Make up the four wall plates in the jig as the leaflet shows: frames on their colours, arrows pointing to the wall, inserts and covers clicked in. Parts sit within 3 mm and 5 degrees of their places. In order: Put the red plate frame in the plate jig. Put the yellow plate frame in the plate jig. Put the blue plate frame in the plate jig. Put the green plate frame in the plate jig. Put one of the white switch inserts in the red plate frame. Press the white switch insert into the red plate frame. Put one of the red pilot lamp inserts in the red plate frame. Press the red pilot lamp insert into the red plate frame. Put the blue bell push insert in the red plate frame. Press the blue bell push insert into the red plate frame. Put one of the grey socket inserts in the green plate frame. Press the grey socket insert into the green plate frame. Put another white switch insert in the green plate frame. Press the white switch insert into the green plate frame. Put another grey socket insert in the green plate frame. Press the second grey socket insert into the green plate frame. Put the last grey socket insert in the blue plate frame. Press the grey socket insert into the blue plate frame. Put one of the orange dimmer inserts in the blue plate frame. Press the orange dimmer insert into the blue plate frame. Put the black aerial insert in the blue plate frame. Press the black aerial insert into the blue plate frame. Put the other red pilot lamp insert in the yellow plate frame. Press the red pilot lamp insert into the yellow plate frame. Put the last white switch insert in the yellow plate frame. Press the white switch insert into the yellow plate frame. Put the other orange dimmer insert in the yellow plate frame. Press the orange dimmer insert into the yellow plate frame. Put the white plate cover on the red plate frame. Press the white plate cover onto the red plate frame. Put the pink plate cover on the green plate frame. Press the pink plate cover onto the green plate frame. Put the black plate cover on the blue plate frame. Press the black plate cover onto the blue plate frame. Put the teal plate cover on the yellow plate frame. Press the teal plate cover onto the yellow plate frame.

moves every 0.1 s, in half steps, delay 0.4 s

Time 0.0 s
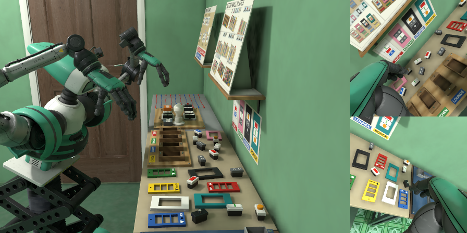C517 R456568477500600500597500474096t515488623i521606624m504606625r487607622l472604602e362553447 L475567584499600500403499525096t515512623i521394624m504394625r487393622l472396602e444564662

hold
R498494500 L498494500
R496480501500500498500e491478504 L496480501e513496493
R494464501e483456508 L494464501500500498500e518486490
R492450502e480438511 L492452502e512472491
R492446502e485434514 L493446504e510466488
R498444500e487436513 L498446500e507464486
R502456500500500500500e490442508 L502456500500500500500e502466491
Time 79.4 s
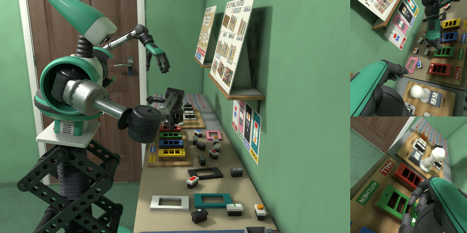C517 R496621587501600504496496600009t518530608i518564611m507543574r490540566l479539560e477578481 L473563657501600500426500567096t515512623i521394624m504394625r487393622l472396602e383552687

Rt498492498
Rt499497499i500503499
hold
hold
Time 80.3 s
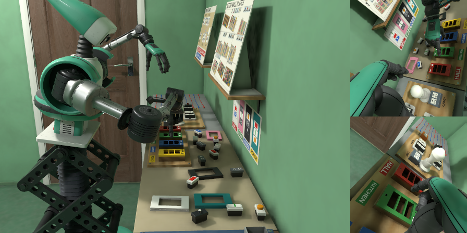C517 R496621587501600504496496600071t515488623i515606624m507543574r490540566l479539560e477578481 L473563657501600500426500567096t515512623i521394624m504394625r487393622l472396602e383552687

R601502520496508502500t500504500i500497500
R589512516496508500500t500504500i500495500
R568516511t500509500i500489500m500500499r500500498l500500498
R538514506498504498500t500502500i500497500m500500501r500499500l500501500
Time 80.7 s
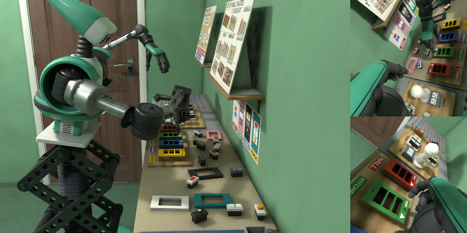C517 R506619589501600503498497600045t515505624i515587625m507543574r490540566l479539560e479577484 L473563657501600500426500567096t515512623i521394624m504394625r487393622l472396602e383552687

R516508503t500498500i500504500r500500501l500500501
R504504500r500500501l500500501
hold
hold
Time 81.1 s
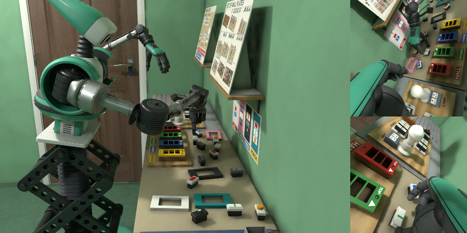C517 R523621592500600500503500600034t515512625i515579625m507543573r490540565l479539559e482576495 L473564657501600500426500567096t515512623i521394624m504394625r487393622l472396602e383552687

hold
R498514500500498500500t500505500i500494500
R496528500
R496536500t500505500
R500532500t500503500i500495500
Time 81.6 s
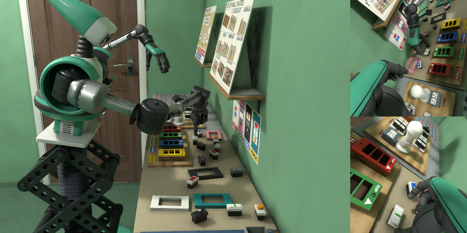C517 R524622592500600500503500600040t515509625i515585625m507543575r490540566l479539560e482577497 L473563657501600500426500567096t515512623i521394624m504394625r487393622l472396602e383552687

R500524500t500503500i500495500
R500516500t500503500i500495500
Rt500504500i500495500
Rt500504500i500496500
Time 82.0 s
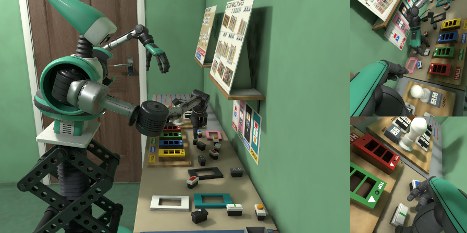C517 R523627592500600500503500600033t515513625i515579625m507543575r490540566l479539560e482579497 L473563657501600500426500567096t515512623i521394624m504394625r487393622l472396602e383552687

Rt500501500i500499500
Rt500505499i500495499m500500499r500500499l500500499
Rt501510498i501491498m500500497r500500497l500500497
Rt501512498i501489498l501500497
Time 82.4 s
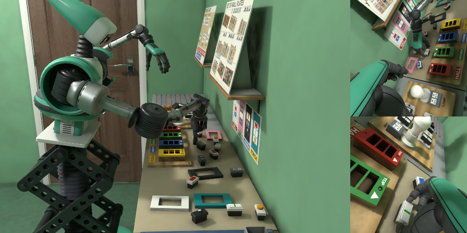C517 R523631592500600500503500600027t515516625i515574625m507543575r490540566l479539560e481581497 L473563657501600500426500567096t515512623i521394624m504394625r487393622l472396602e383552687

Rm500500497r500500497
Rt500512498i501488498m500500497r500500497l501501498
R498498500m500500497r500500497l501500498
R498490500m500500497r500500497l500500498
R500480500m500500497r500500497l500500498
R498462504
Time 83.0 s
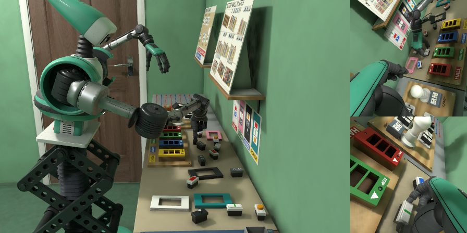C517 R523631592500600500503500600025t515518624i515573625m507543572r490540563l479539557e481581497 L473563657501600500426500567096t515512623i521394624m504394625r487393622l472396602e383552687

R491448512500498500500m500500497r500501498l500501498e510474500
R477444525e512472509
R462450542500496502500e509478520
R443466562500494502500m500501498r499501499l500501499e507486534
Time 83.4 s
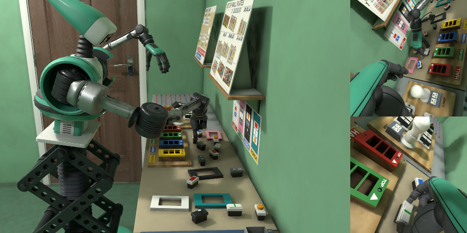C517 R523629592500600500502500600024t515518624i515572625m507544567r490540560l479540554e481580497 L473563657501600500426500567096t515512623i521394624m504394625r487393622l472396602e383552687

R431484573500494502500e506494544
R427496577500494500500e502498550
R431502573500494500500r500501499e500502552
R445506560e498504544
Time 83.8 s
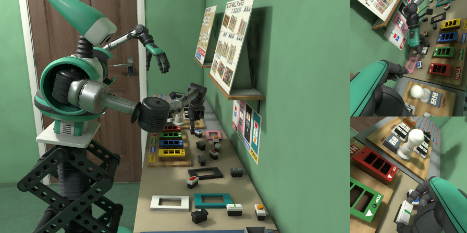C517 R519618598500600500501500600024t515518624i515572625m507544565r490541558l479541552e483575499 L473563657501600500426500567096t515512623i521394624m504394625r487393622l472396602e383552687

R462512540502498502500e499506534
R479508523502498502500
hold
R496502502
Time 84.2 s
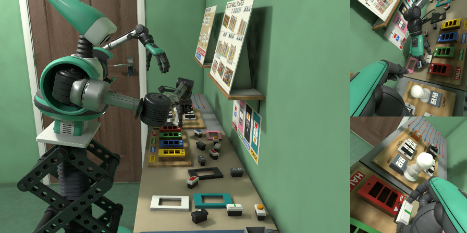C517 R504617613500600499496501600025t515518624i515572625m507545563r490541557l478541551e484574509 L473563657501600500426500567096t515512623i521394624m504394625r487393622l472396602e383552687

R500500500
hold
hold
R500500498
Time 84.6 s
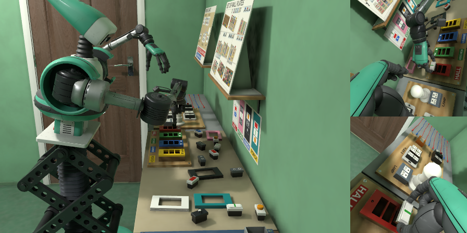C517 R499619619499600500495500600025t515518624i515572625m507545563r490542556l478541551e483575514 L473563657501600500426500567096t515512623i521394624m504394625r487393622l472396602e383552687

R502502496500502498500
R504506496500502496500
R504508496
R502508498
R500510500
R500510500
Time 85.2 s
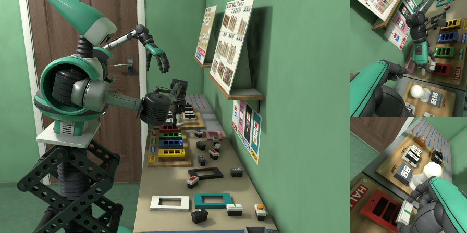C517 R499619619499600500496500600025t515518624i515572625m507545563r490542556l478541551e483575513 L473563657501600500426500567096t515512623i521394624m504394625r487393622l472396602e383552687

R500510500
R500510500
R500510500
R500510500
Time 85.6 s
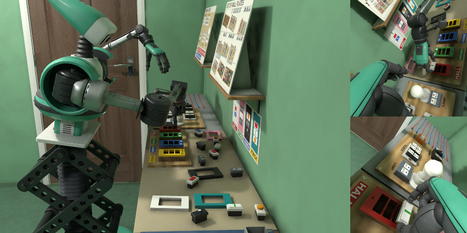C517 R500621618501600500496500600025t515518624i515572625m507545563r490542556l478541551e483576513 L473563657501600500426500567096t515512623i521394624m504394625r487393622l472396602e383552687

hold
hold
R500500500
hold
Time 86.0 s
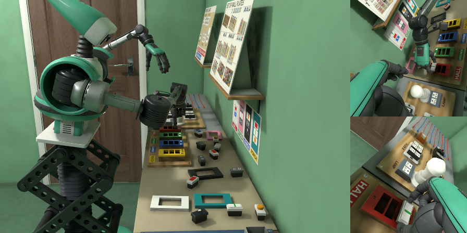C517 R500623618500600500496500600025t515518624i515572625m507545563r490542556l478541551e483577513 L473563657501600500426500567096t515512623i521394624m504394625r487393622l472396602e383552687

Rt501510499i501489498r500501499
R498500500t500505499i500495499r500501500
R498504500t500499500i500501500r500499500
Rr500499500
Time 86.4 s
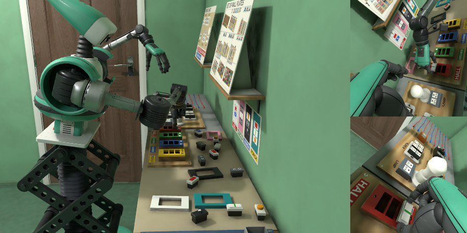C517 R500624619501600500496500600025t515518624i515572625m507545563r490542556l478541551e483577513 L473563657501600500426500567096t515512623i521394624m504394625r487393622l472396602e383552687

Rt500499500i500502500
R500490500t500498500i500502500
R500476498t500496500i500504500
R500470496498502500500t500492500i500510500m500499505r500499502l500499501
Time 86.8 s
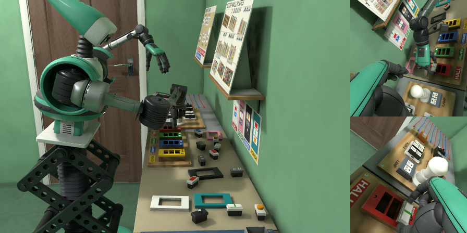C517 R500625619501600500496500600026t515517624i515573625m507545563r490542556l478541551e483578513 L473563657501600500426500567096t515512623i521394624m504394625r487393622l472396602e383552687

R500474492496502500500t500494500m500500506r500499506l500498505
R501482478492500500500m500500506r500499505l500499504
R500490462488500499500m500500506
R500498458486500499500m500499505r500500502l501500502
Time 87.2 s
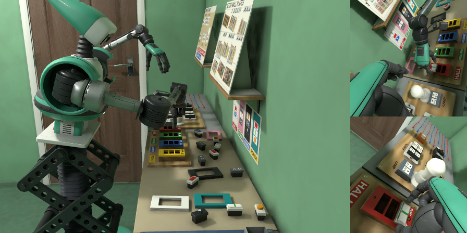C517 R500622618501600500496500600032t515514624i515577625m507545563r490541556l478541551e483577513 L473563657501600500426500567096t515512623i521394624m504394625r487393622l472396602e383552687

R499506468488500499500r500500502
R501516482r500500502l500500502
R500526494r500500502l500500502
R500532498r500500502
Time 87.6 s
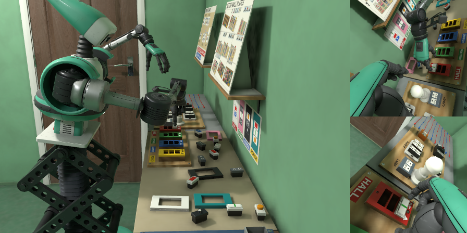C517 R500619613501600493497507600040t515509624i515585625m507544572r490540562l478540556e484574511 L473563657501600500426500567096t515512623i521394624m504394625r487393622l472396602e383552687

R500538498r500500502e498508502
R500540496i501502501l500500501
R500538494492500502500
Ri501504501
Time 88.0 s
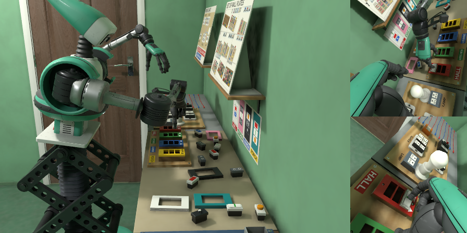C517 R500621610501600491497509600039t515509624i515584625m507543574r490540564l478540558e484574509 L473563657501600500426500567096t515512623i521394624m504394625r487393622l472396602e383552687

Ri502505501l501499500
hold
Ri502506502
Ri502506502
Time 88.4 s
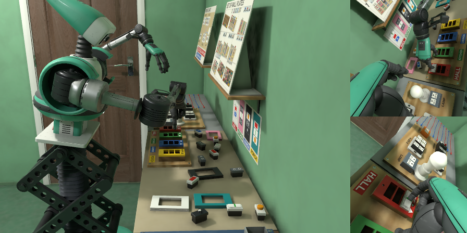C517 R500622610501600494497506600039t514509624i514582624m507543574r490540566l478540559e484575508 L473563657501600500426500567096t515512623i521394624m504394625r487393622l472396602e383552687

R500520496
R500496496i502507501
R500486496
R502482496494498498500
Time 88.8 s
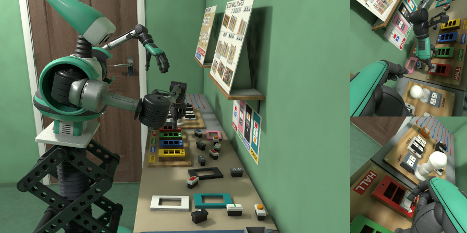C517 R500621610501600495497505600039t514509624i515582625m507543574r490540566l479539559e484575507 L473563657501600500426500567096t515512623i521394624m504394625r487393622l472396602e383552687

R511478480498496494500i499498499
R524472461500492490500i499496499
R541474434503486484500
R558482410505482478500
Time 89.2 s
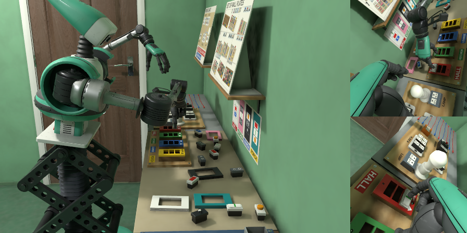C517 R500620609501600491497509600042t514509624i516588626m507543574r490540566l479539559e484573508 L473564657501600500426500567096t515512623i521394624m504394625r487393622l472396602e383552687

R569492393507480474500e482498401
R573496385509478472500e472500397
R573500381511476472500e464506400
R575502381513478473500e458512408
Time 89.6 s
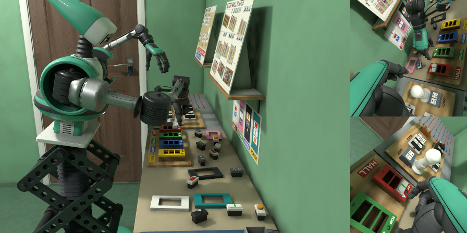C517 R507615599511599492490509599040t515509624i516585625m507543574r490540566l479539559e484571501 L473563657501600500426501567096t515512623i521394624m504394625r487393622l472396602e383552687

R573510385513480475500e455516422
R571518393511480474500e457518438
R558530412509484478500e466520456
R543536434509488484500e475520473
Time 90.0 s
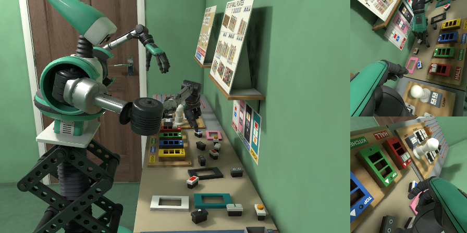C517 R522614575530595503476505597040t515509624i515585625m507543574r490540566l479539559e479572480 L473563657501600500426501567096t515512623i521394624m504394625r487393622l472396602e383552687

R526532461504492492500
R513520483502496496500
R502512496
hold
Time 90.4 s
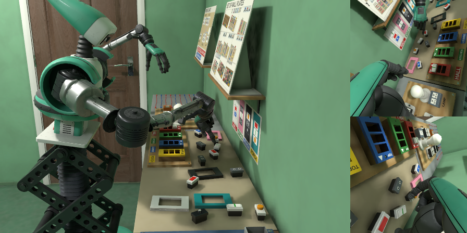C517 R535617557543589515465502594040t515509624i515585625m507543574r490540566l479539559e470575466 L473563657501600500426500567096t515512623i521394624m504394625r487393622l472396602e383552687

hold
R500516500500502500500t500504500i499495500
R502532500500504500500t500505500
R500538500i500495500
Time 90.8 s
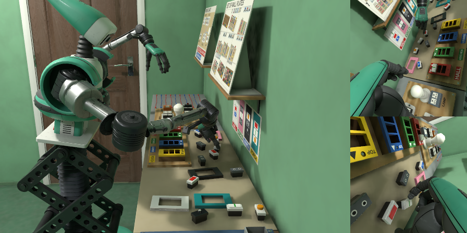C517 R539622551546587519461500592040t515509624i515585625m507543574r490540566l479539559e468578464 L473563657501600500426500567096t515512623i521394624m504394625r487393622l472396602e383552687

R500534502t500504500i500495500
R500526500t500503500i500495500
R500518500t500503500i500495500
R500508500t500504500i500495500
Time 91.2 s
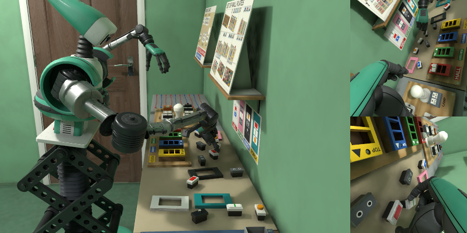C517 R539626551546587518463501593034t515512624i515581625m507543574r490540566l479539559e468579465 L473563657501600500426500567096t515512623i521394624m504394625r487393622l472396602e383552687

Rt500504500i500495500
Rt500499500i500498500
Rt501503500i501496500
Rt501508499i501492499m500500498r500500498l500501498
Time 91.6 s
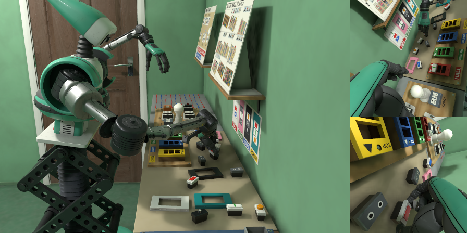C517 R539631551546587518463501593028t515516624i515575625m507543574r490540566l479539559e467581466 L473563657501600500426500567096t515512623i521394624m504394625r487393622l472396602e383552687

Rt501513498i501489498m500500497r500500497l501500497
Rm500500497r500500497l501500497
Rt501513498i501488497m500500497r500500497l501500497
R500498500m500500497r500500497
R500492500m500500497r500500497l500500498
R498484500i502488498m500500497r500500497l500500498
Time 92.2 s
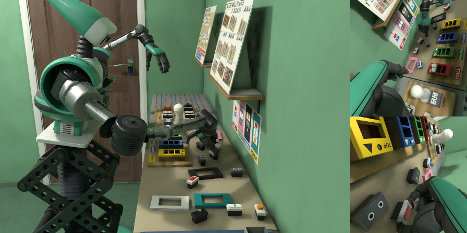C517 R539631551546587518463501593025t515518624i515572625m507543571r490540564l479539557e467582466 L473563657501600500426500567096t515512623i521394624m504394625r487393622l472396602e383552687

R496472506
R489460514500502500500m500500497r500501498l500501498
R477446533500504500500
R464438552500506500500e512472503
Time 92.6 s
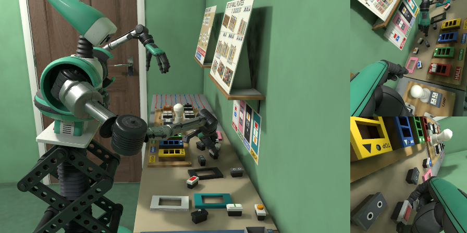C517 R539630551546587518463501593024t515518624i515572625m507543568r491540560l479539554e467581466 L473563657501600500426500567096t515512623i521394624m504394625r487393622l472396602e383552687

R447442578500510500500m500501498r499501499l500501499e519472513
R434452595500514500500
R425468607500516500500
R425478609500516500500m500501500r500501499l500501499
